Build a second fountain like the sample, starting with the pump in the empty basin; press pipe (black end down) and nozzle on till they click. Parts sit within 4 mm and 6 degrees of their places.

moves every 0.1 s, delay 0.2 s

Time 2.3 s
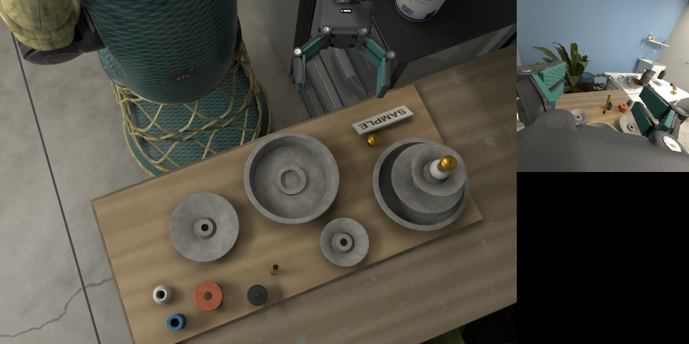C575 R532663326492507401401507508112e443589354

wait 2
R500500499
R500501497502499501500
R500501495503498502500
R499501493504498502500
R499502491505498502500
R499503489506497503500
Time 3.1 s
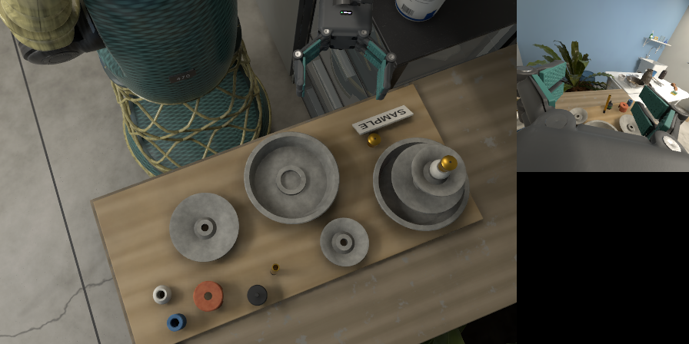C575 R532664325494509401400506507112e442589352

R499503487507496504500
R498503486508496504500
R498504484509495504500e483505469
R498505483509494505500
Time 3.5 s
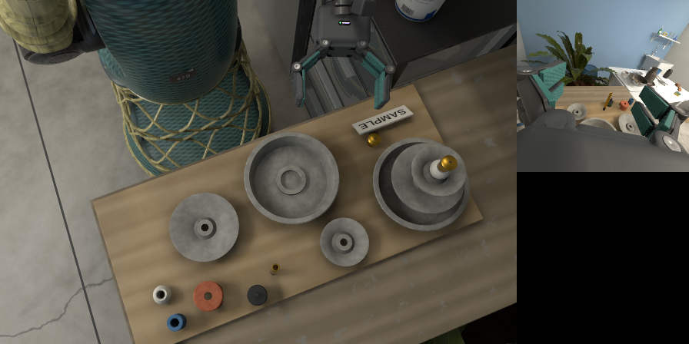C575 R531665320497518402400501503112e437589345

R498507481510493505500
R498507480510492505500
R497508479510491505500e474511462
R496510478511491505500e473515460
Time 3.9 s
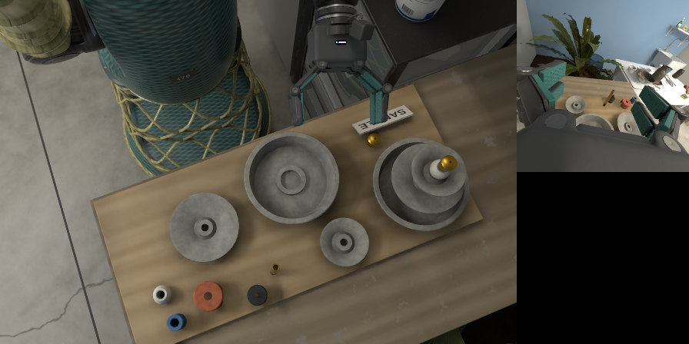C575 R530667313504531405400494494112e429591331

R495511477511490504500e471516460
R495511477510489504500e470518461
R494512477510489504500e469521461
R494513476510488504500e467524461
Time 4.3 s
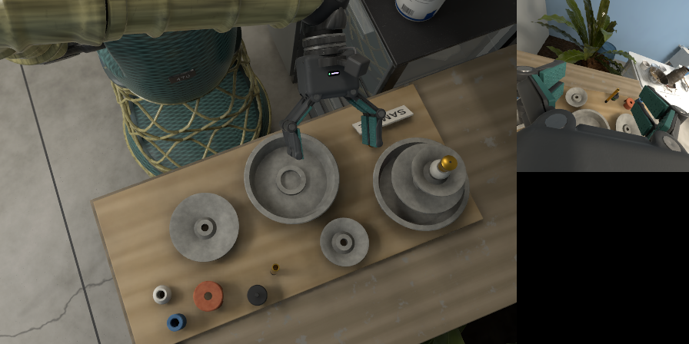C575 R529672303514546413403488479112e418597315

R493514475509488503500e466526462
R492515475509488502500e465528464
R491516476508487502500e463530465
R490517476507487501500e463532467
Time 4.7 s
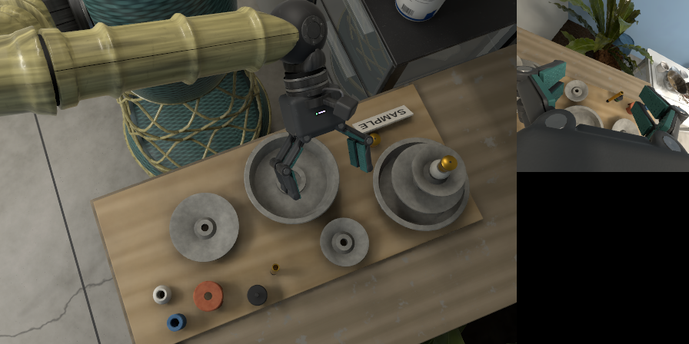C575 R526677293525560424409487460112e404607298

R489518476507487500500e462534470
R488518477506487500500e462536472
R487518478505488499500e462537475
R486519479504488499500e463537479
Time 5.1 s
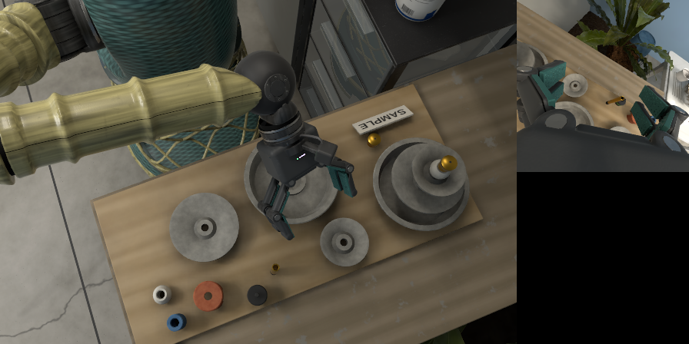C575 R522685282537568437419491442112e388621283

R485519479503488498500e463537482
R485518480502489498500e463537484
R485518481502490498500e465536487
R485519483501490497500e466535490
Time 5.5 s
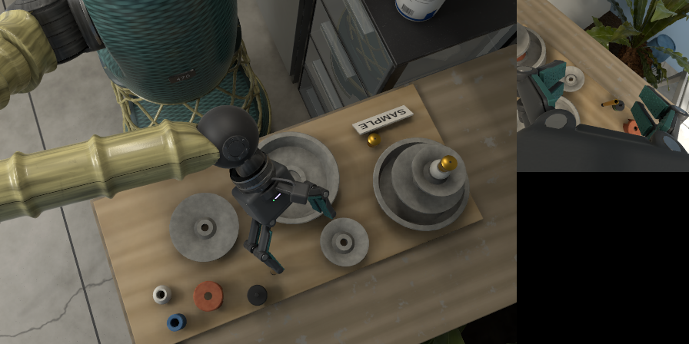C575 R516693272549571450431496427112e372637274

R484518484501491497500e466534493
R483517485500492497500e468532496
R484516486500492497500e470530498
R485515488499493497500e472528499
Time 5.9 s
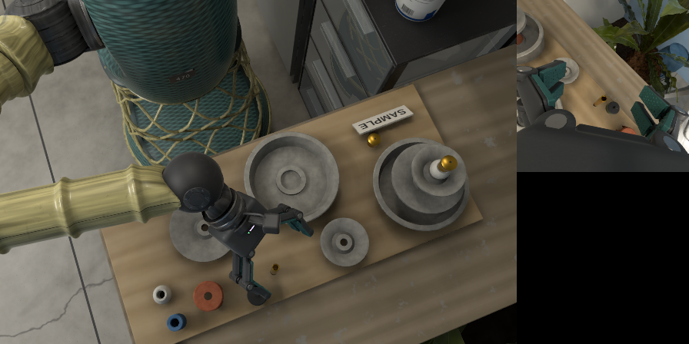C575 R509702264558570459443500418112e357653269

R485515489499494497500e475526501
R486514490499495498500e477525501
R486513492498495498500
R488512493498496498500
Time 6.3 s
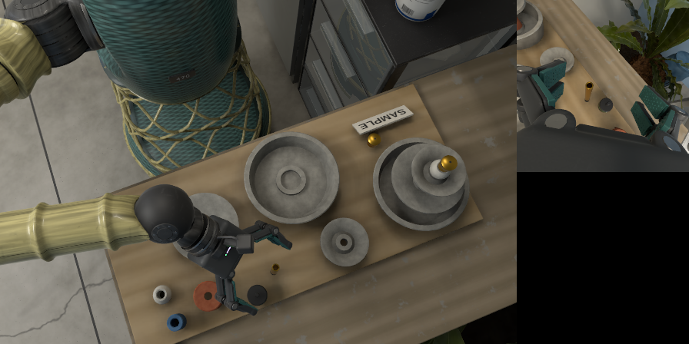C575 R502709259566567465452501412112e345665268

R489510494499497498500
R491508495499497498500e486515503
R493506496e487513502
R494505496499499499500e491510502
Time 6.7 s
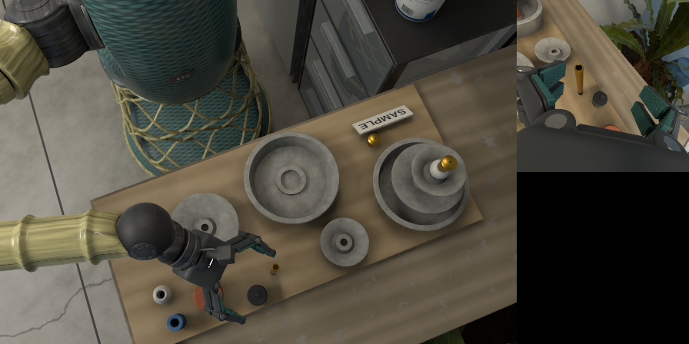C575 R496714255570564468458501409112e336673270

R496504498499499499500
hold
R499501500
hold
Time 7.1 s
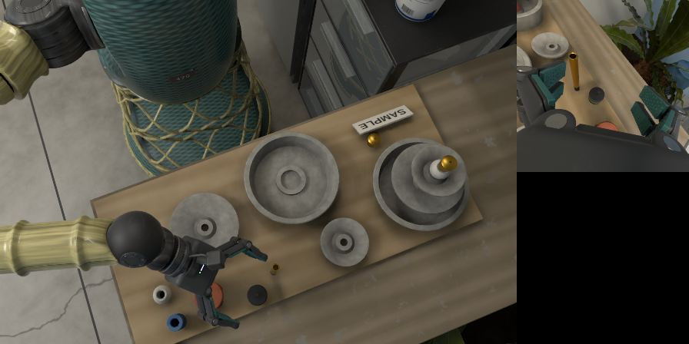C575 R494716254572562469460500408112e332677271

hold
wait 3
R502504499500499500460
R505510498500499500460
R508520497500500500460
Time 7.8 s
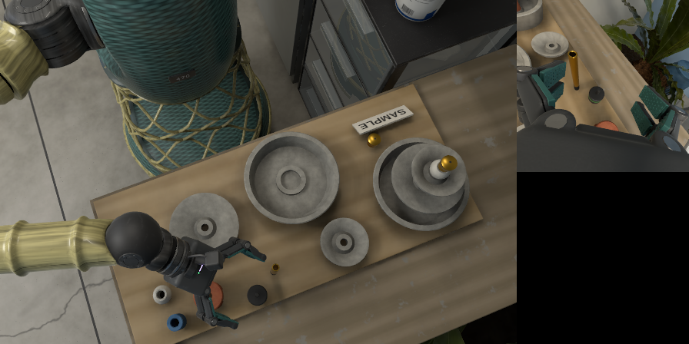C575 R493717253572562469460500408112e332678271

R510526496500500500460
R510528495500500500476
R508528496
R506523498
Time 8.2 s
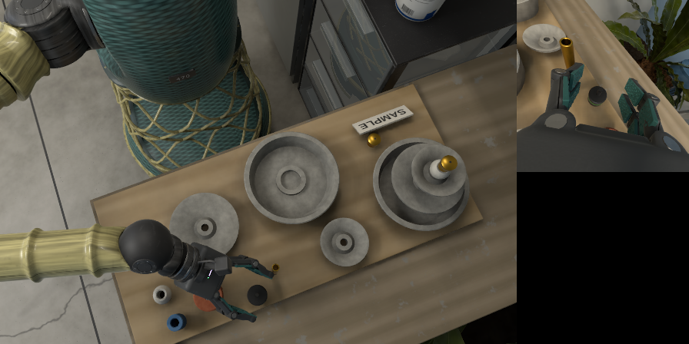C575 R497726252572562470461500408064e335681268

R505518499
R504511499
R502507499e502508498
R501503500
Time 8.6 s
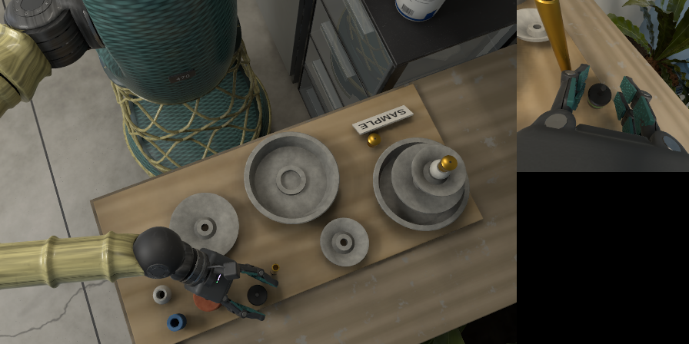C575 R499736251572562470461500408054e338685266

hold
hold
R500500501500500500460
R500500500500500500460
R500500500500500500460
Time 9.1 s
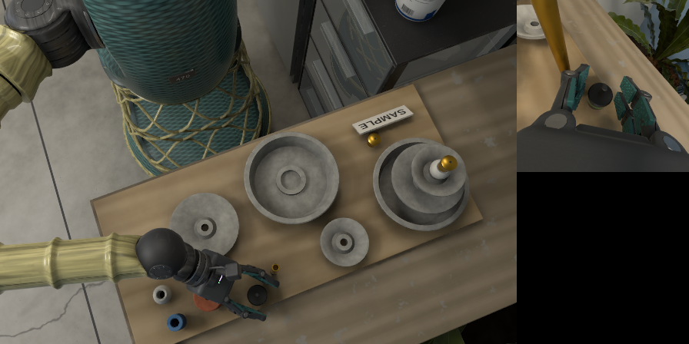C575 R500737250572562470461500408054e339688265

R500500500500500500460
hold
hold
R498496502
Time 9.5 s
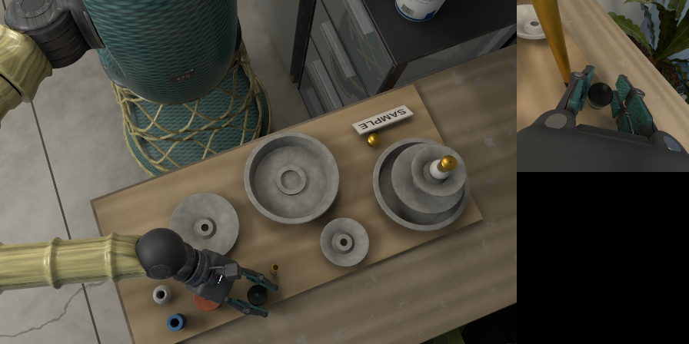C575 R500737250572562470461500408039e339688265

R494491504
R487483509
R481477515
R479474526500498500500
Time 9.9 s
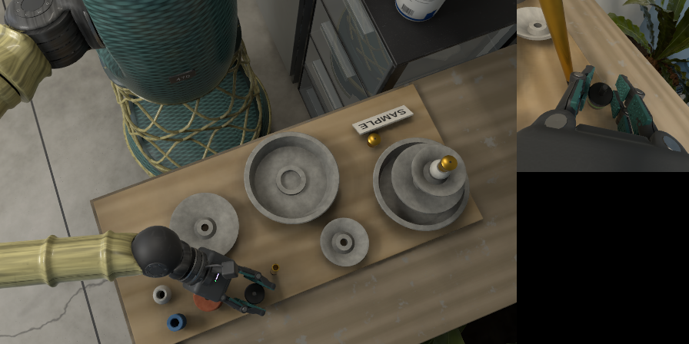C575 R498734252572562470461500408039e337687266

R484473537500495500500
R495477545500491501500e491488508
R507482549500488501500
R519488549500486500500
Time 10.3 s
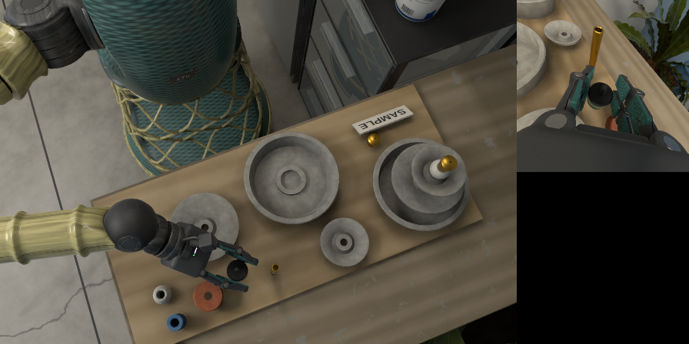C575 R490723264574562473465500406039e328681272

R526493548500485500500
R531497546500484500500
R533500544501484500500e538494483
R534504543501485500500e542496482
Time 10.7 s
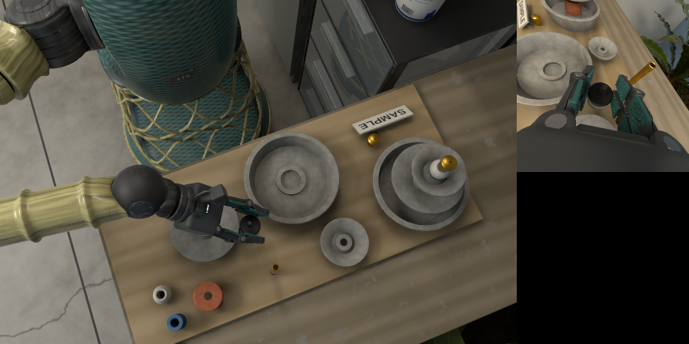C575 R498718285577562488485499401039e334676270

R534506541500487500500e545498482
R529508535500490499500e540499486
R522509528500493499500e532502489
R513507520
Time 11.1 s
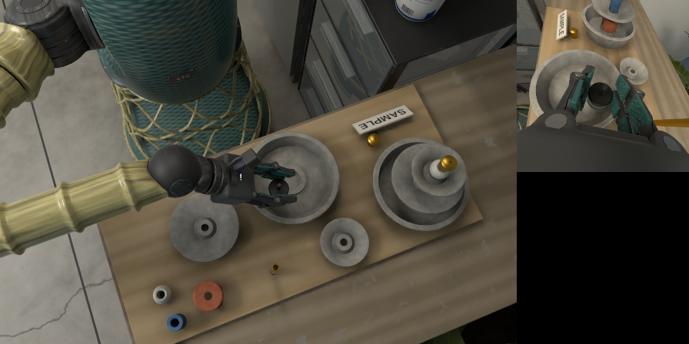C575 R512720303578563504505500400039e352673263

R507505512
R503502506501499500500
hold
R500500500
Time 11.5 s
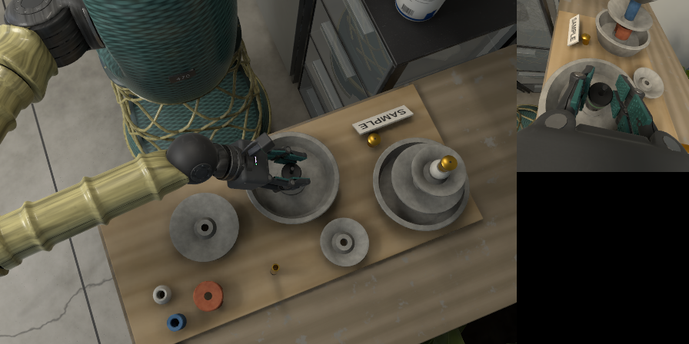C575 R517723311578562508510500400039e362674260

hold
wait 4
R502501500
R503503500
R502506500
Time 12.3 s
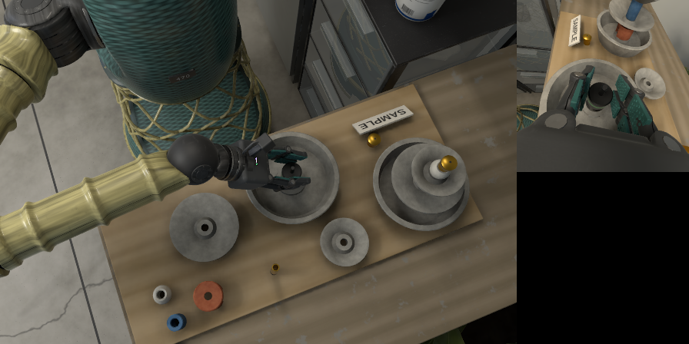C575 R517723311578562508510500401039e363674259

R500509500
R500512501
R500514501
R500514500
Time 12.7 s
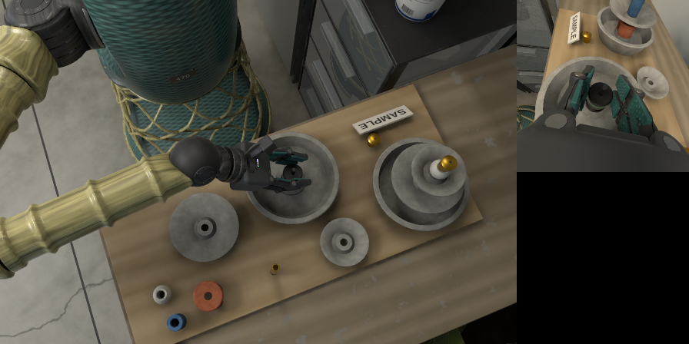C575 R518727311578562508510500401039e364675259

R500512500
R500508500
R500505501
hold
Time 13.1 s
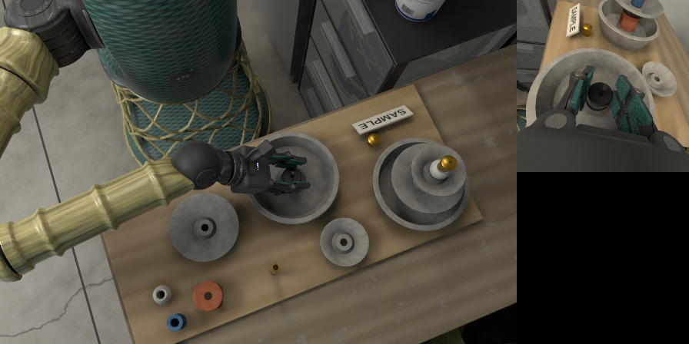C575 R518732311578562508510501401039e364679258

hold
hold
R501501500500500500521
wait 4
R500500500
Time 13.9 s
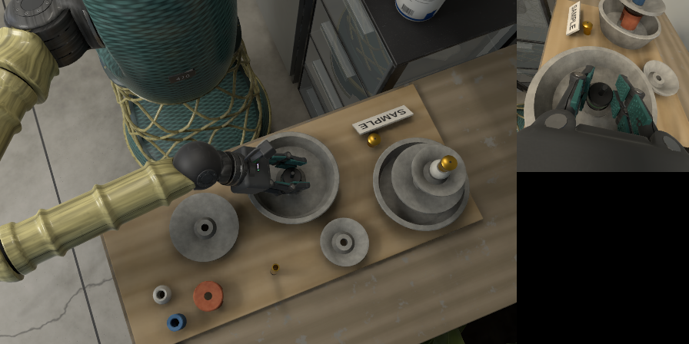C575 R518733311578562508510500401039e365680257

hold
hold
R499497500
R496492498499501501500
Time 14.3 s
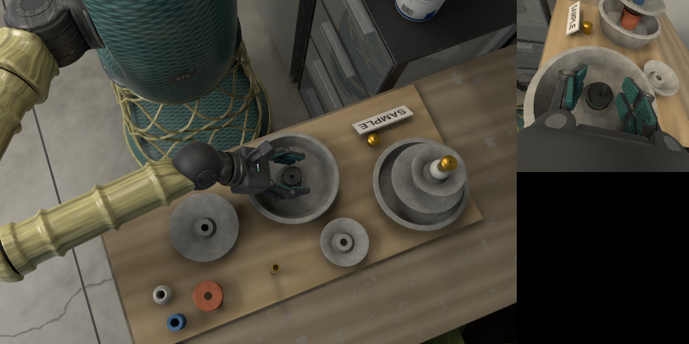C575 R518733311578562508510500401060e365680257

R490487495499505504500
R484483489500509507500e489477509
R480481483500513509497e486474511
R478483478500516509500
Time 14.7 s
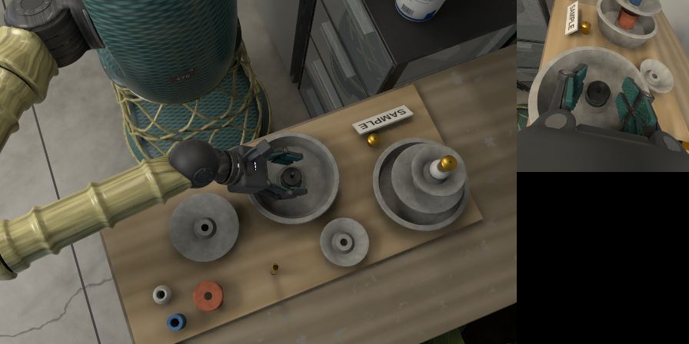C575 R516730310576564505507500400060e363676259

R478486474501518508492
R480490470501519506500
R482493467500519503497
R485497466499519499500
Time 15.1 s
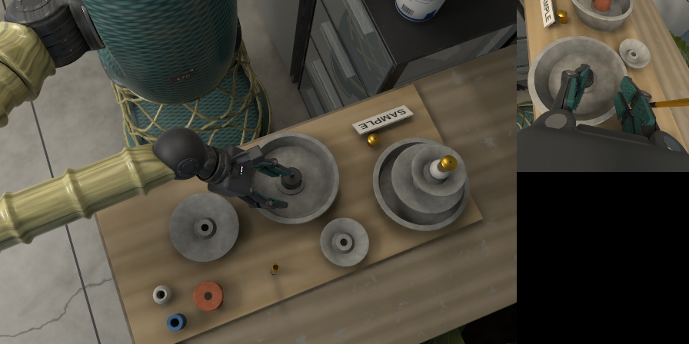C575 R506723300568573490485500401049e356666264

R488499464498519496500e489507502
R492503463497518494500
R496505465496516493500
R500504469495514493500
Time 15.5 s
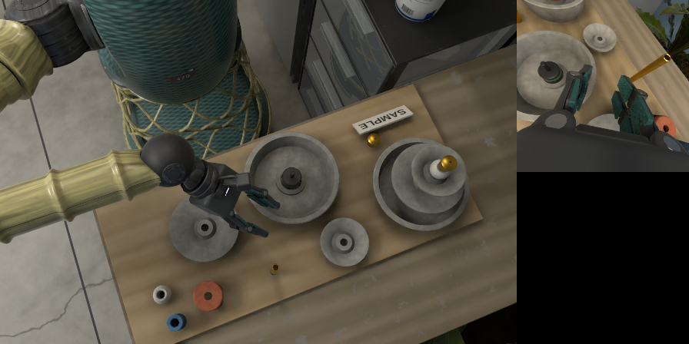C575 R499721286563572471458500409046e350665266

R501503476496510495500
R502502484497506496500
R501501491498504498500
hold
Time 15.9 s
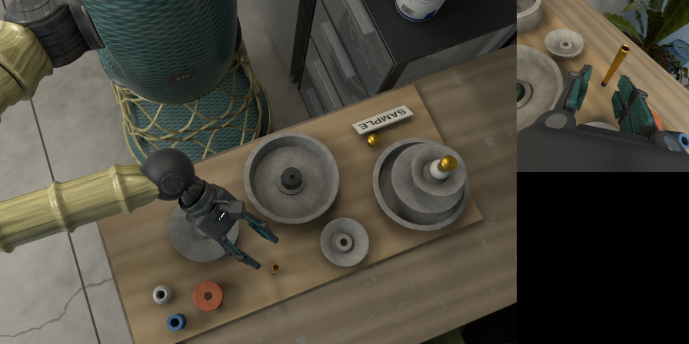C575 R499722272562565455441500419046e349670265

hold
hold
R500500500
hold
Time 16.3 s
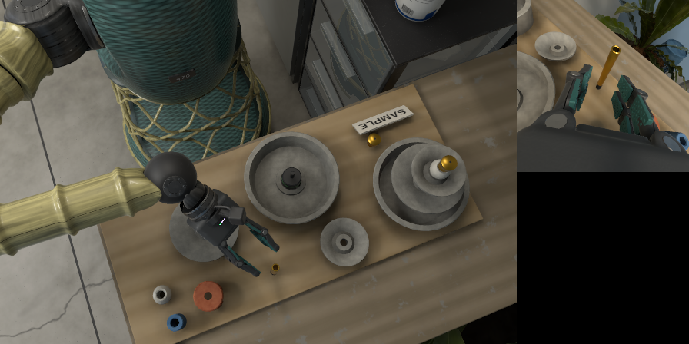C575 R499723270561563452438500422046e349671265

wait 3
R503502497
R507505494
R513509490
R517511487
R516510487
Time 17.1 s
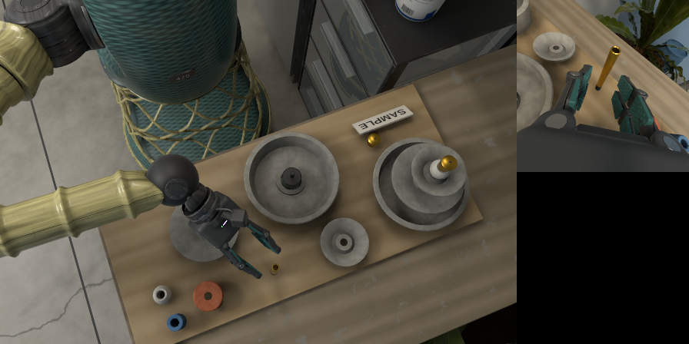C575 R500724269561563452438500422046e350671264

R513508490
R508504493
R505502496
R503501499
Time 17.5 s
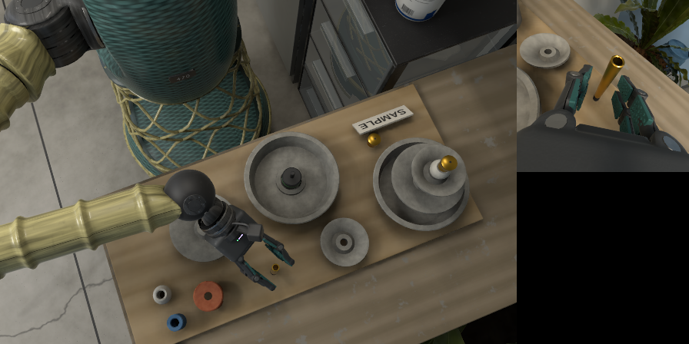C575 R507728263561563452438500422046e357674261

hold
hold
R500499500500500500460
R500500500500500500460
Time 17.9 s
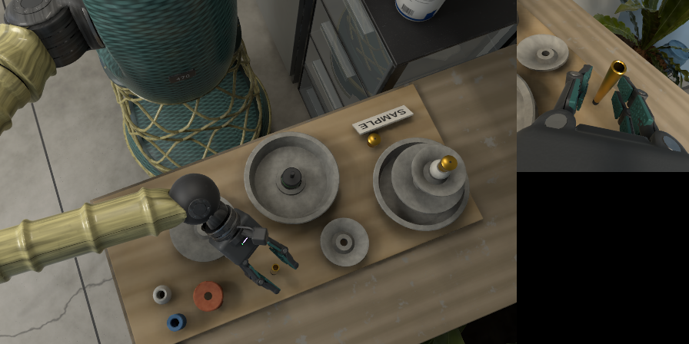C575 R508729262561563452438500422046e358674261

R501500500500500500460
hold
hold
R500500500
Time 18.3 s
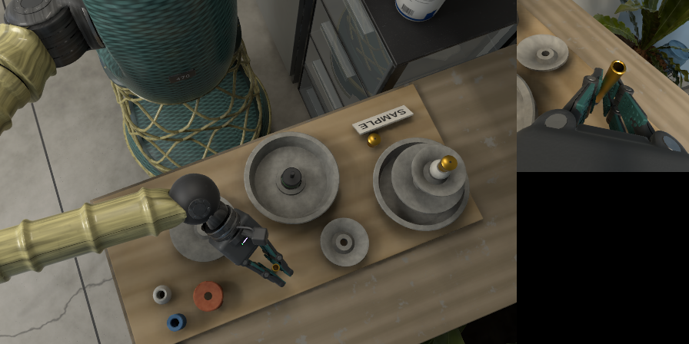C575 R508729262561563452438500422012e358674261

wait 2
R500495500e499501500
R500488500
R501480502500499500500
R502475506500498500500
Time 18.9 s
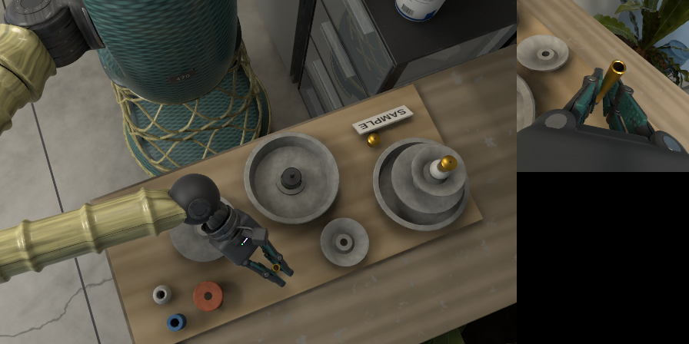C575 R508728262561563452438500422012e358674261

R504476519500493500500
R507479532500488500500
R508482540499485500500
R510484544500483500500
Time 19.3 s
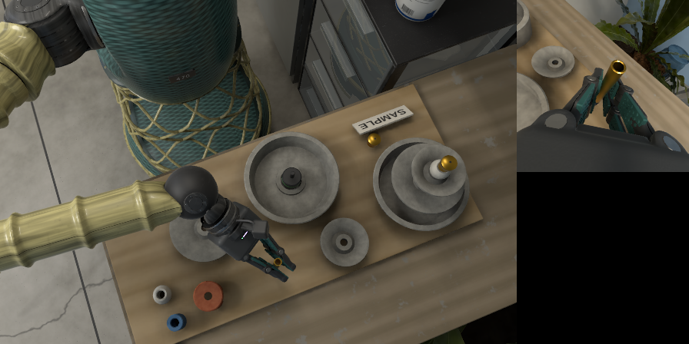C575 R509719266563563455442500419012e357668263

R510485545500481499500e500495502
R509486545500481499500e501495502
R508490545501481500500e504494501
R508492546501482500500e507492501
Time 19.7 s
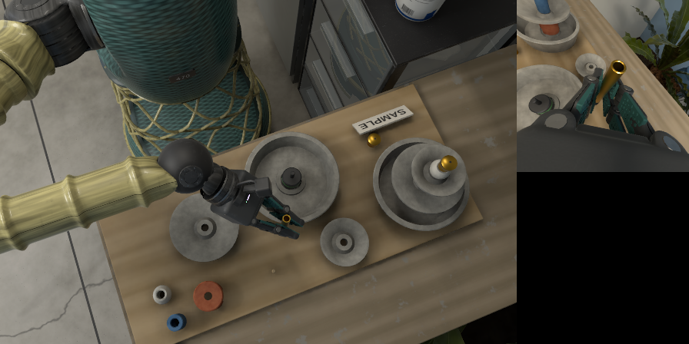C575 R513711284573562471463499407012e357664264

R508494542500485500500e510494499
R506496535500488500500
R505498524501492500500
R503498515500495500500
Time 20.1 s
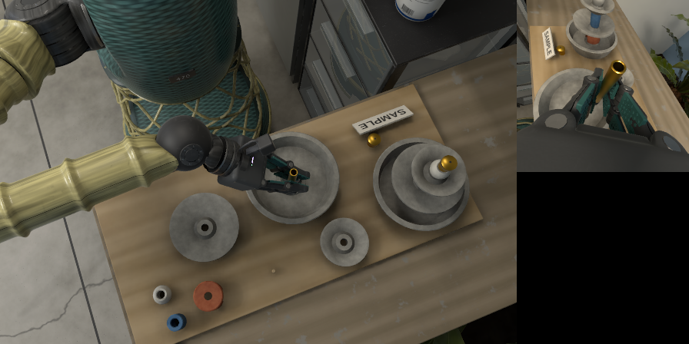C575 R516708303577562490488500401012e360660265

R502499507500497500500
R501500502
hold
hold
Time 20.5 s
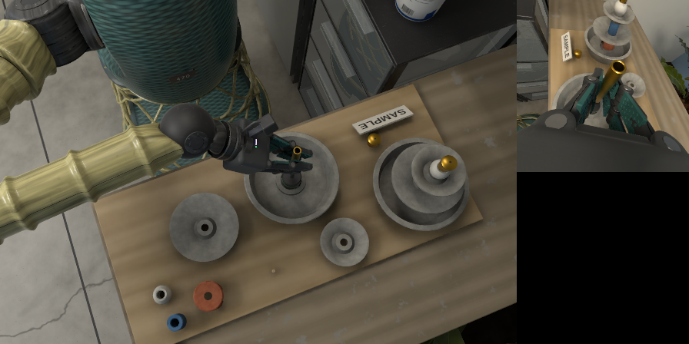C575 R518707311578563497497500400012e363659264

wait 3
R501501501
R501504501
R501507500
R500508500
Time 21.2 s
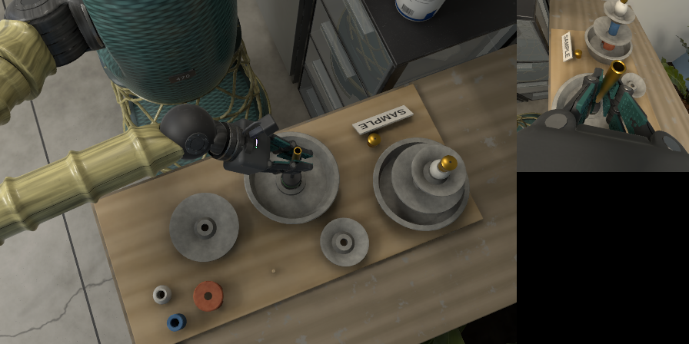C575 R518707311578563497497500400012e363659264

R500509501
R500511501
R500512500
R500511500
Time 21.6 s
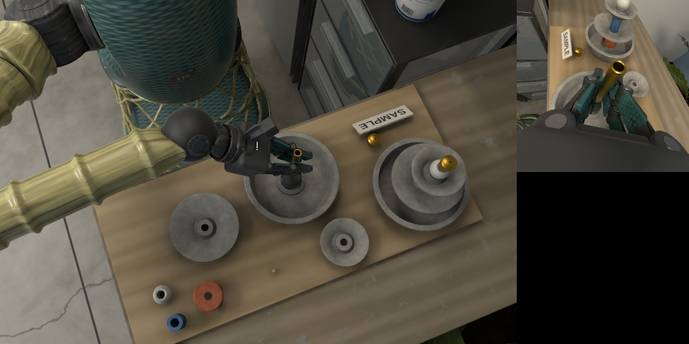C575 R518711311578562497497500400012e364661263

R500509500
R500507500
R500507500
R500508501
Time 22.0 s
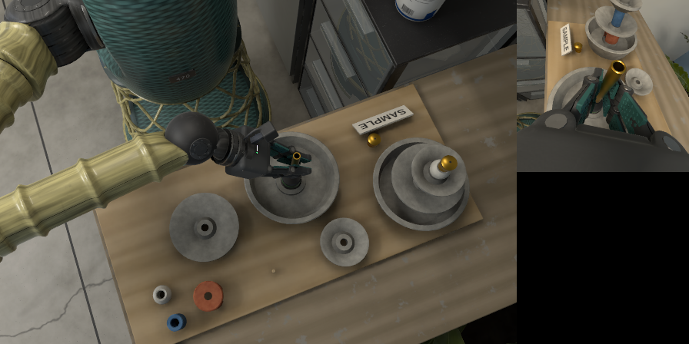C575 R518716311578562497497500400012e365664262

R500511500
R501513500
R501514500
R502514500
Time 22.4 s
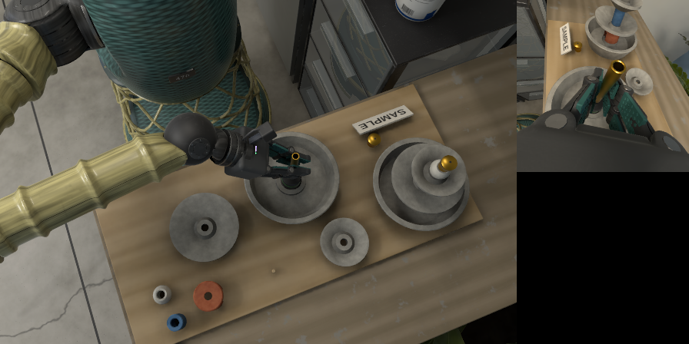C575 R518716311579561497497499400012e365665261

hold
hold
R501509500
R501503500
R501498500
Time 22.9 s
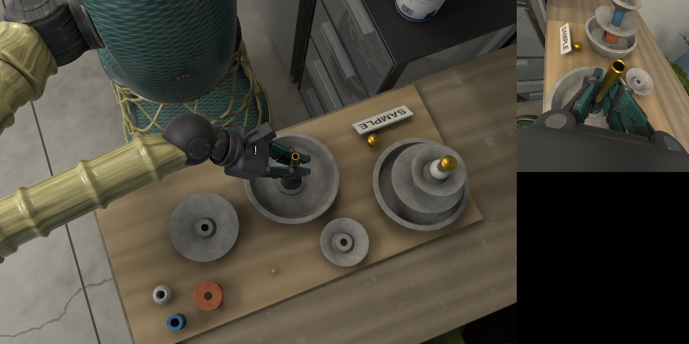C575 R518717311579561497497499400012e365666261

R501492500e500495501
R501489500e500495502
R500491500
R500495501
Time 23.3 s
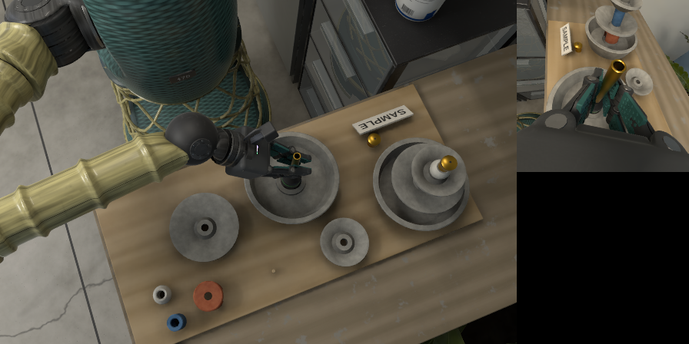C575 R518715311578563498497500400012e365664262

hold
hold
R500500500
hold
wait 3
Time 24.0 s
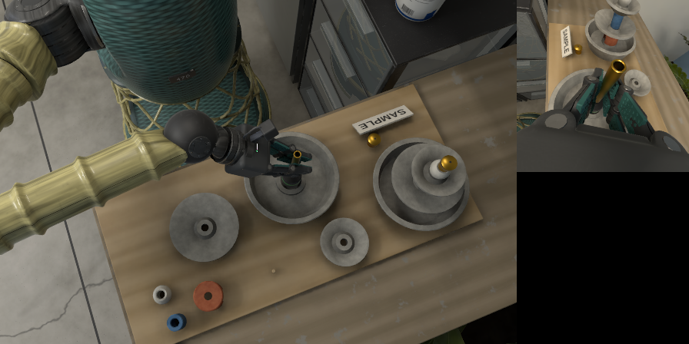C575 R518713311578563497497500400012e364663263

R500502500
R501505500
R501507500
R500507500
R500505500
R500503500500500500528
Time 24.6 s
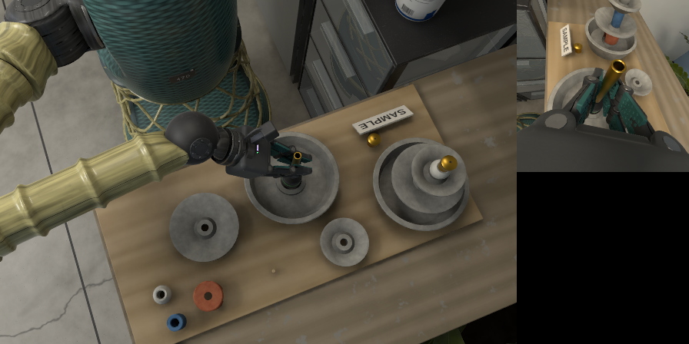C575 R518715311578563498497500400012e365664262

hold
R500500500
hold
R500500500
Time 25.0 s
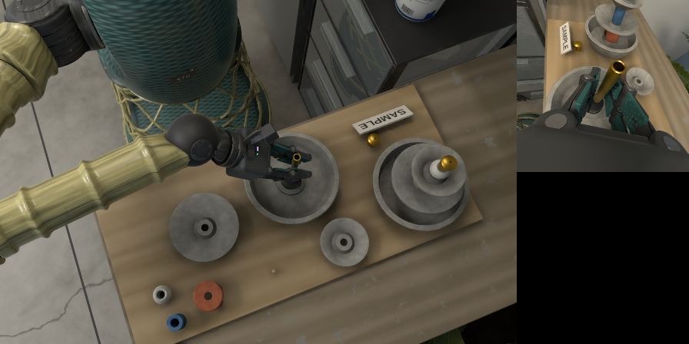C575 R518717311578563498497500400031e365665262

R495498501
R489496502500501501500
R481495503500503505500
R474495502501505510500
